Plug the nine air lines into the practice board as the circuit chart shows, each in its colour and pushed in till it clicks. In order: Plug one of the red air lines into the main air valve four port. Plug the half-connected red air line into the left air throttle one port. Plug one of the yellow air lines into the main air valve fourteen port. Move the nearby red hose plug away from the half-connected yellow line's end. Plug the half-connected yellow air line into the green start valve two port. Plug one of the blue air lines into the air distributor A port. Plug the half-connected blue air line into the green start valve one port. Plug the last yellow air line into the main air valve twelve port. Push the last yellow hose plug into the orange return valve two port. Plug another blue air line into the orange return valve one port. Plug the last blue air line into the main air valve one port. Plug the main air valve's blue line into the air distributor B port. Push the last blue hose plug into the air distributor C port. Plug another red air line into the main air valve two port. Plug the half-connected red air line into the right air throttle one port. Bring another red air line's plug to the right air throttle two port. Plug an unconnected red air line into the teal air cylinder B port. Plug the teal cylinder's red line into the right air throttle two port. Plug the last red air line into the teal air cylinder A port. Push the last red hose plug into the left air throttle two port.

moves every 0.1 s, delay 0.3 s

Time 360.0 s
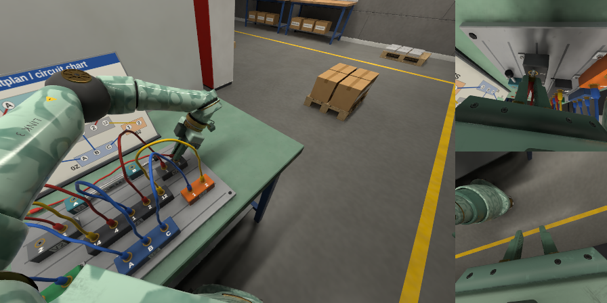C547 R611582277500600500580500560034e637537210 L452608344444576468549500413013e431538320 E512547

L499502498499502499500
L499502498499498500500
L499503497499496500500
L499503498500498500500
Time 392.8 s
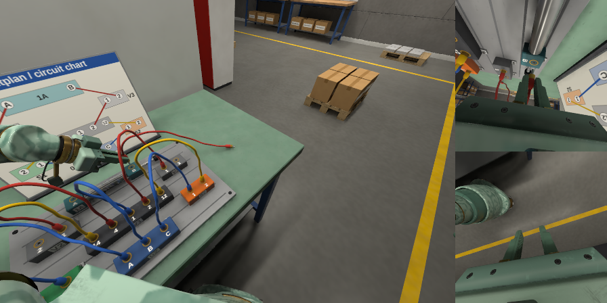C547 R611582277500600500580500560034e637537209 L417601335546576545430500572013e364526252 E512547

L499502500
L499505500
L500506499
L500505499
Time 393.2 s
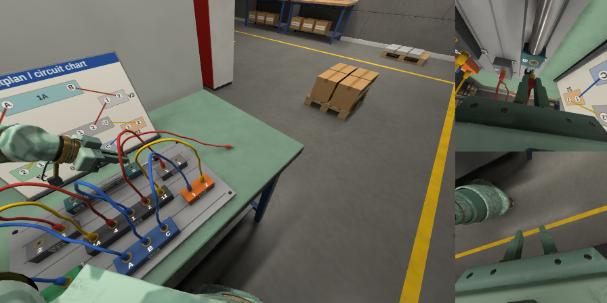C547 R611582277500600500580500560034e637537209 L417601335546576545430500572013e364526252 E512547

L500504500
L499505500
L499506499
L500505499
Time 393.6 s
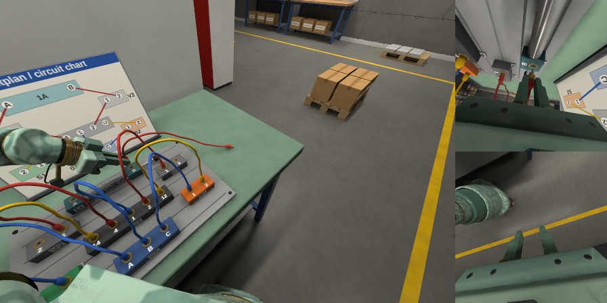C547 R611582277500600500580500560034e637537209 L417603335546576545430500572013e364527253 E512547

L501505500
L500505500
hold
L499502500499500500500
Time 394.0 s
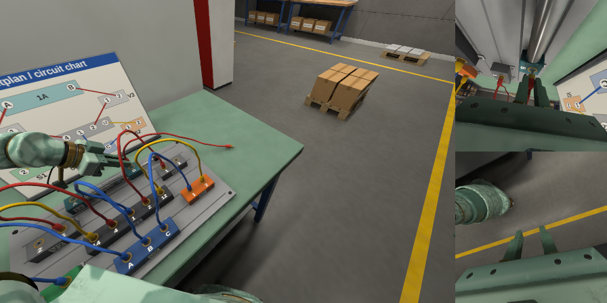C547 R611582277500600500580500560034e637537209 L417606335546576545430500572013e364528254 E512547

hold
hold
L500506500
L500509500
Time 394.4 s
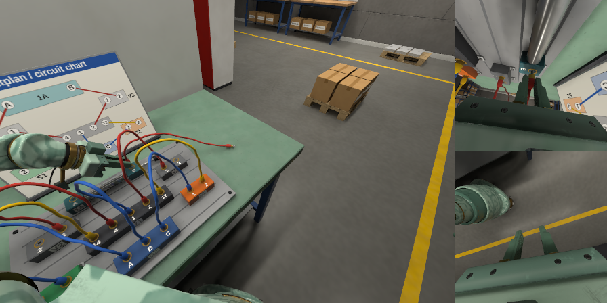C547 R611582277500600500580500560034e637537209 L417606335547576545430501572013e364528254 E512547

L499510500
L499512500
L499514500
L499516500
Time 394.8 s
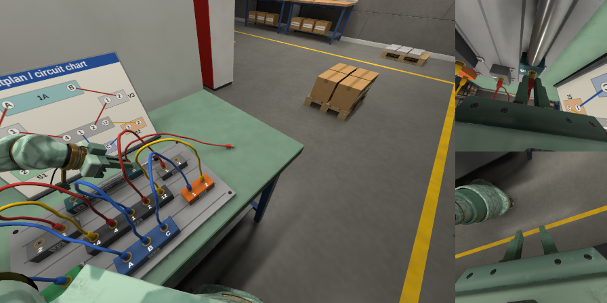C547 R611582277500600500580500560034e637537210 L417607335547576545430500572013e364529255 E512547

L499514500
hold
hold
hold
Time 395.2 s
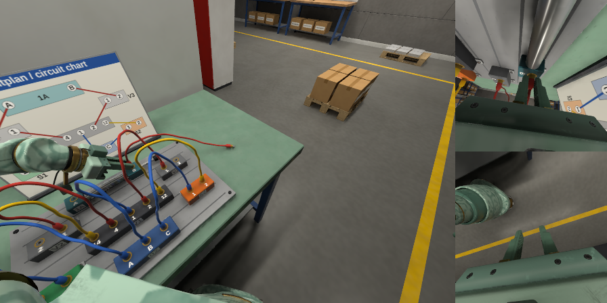C547 R611582277500600500580500560034e637537210 L417609335547575546430500572013e364530256 E512547

L499509500
L499505500
L499501500
L500498500
hold
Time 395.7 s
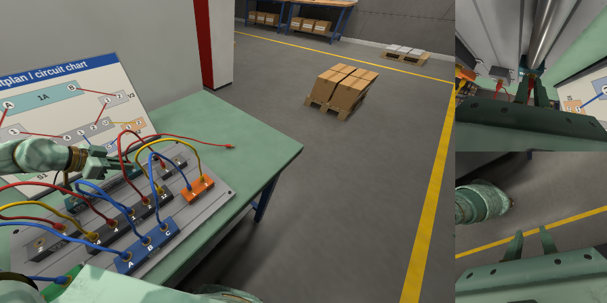C547 R611582277500600500580500560034e637537210 L417609335547575546430500572013e364529255 E512547

L500497500
hold
hold
hold
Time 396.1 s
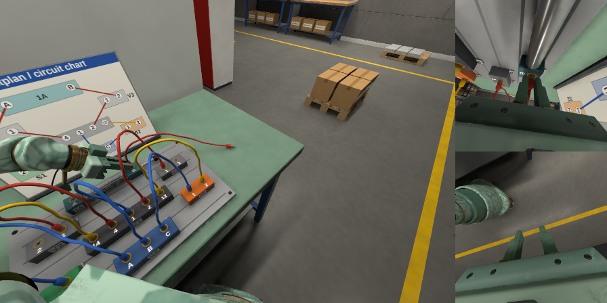C547 R611581277500600500580500560034e637537209 L417609334547577544430501572013e364529255 E512547

L500499499500500500500
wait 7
L500499500500500500514
hold
hold
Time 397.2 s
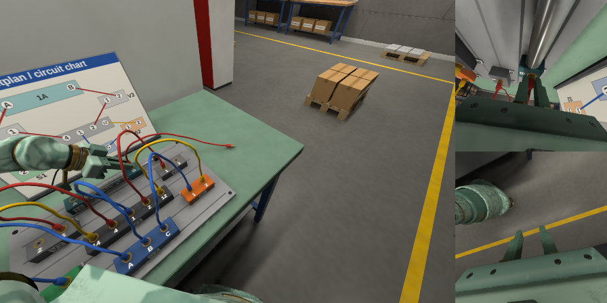C547 R611582277500600500580500560034e637537209 L417609335546577544430501572013e364529255 E512547

hold
L498499498
L493492493
L487484488
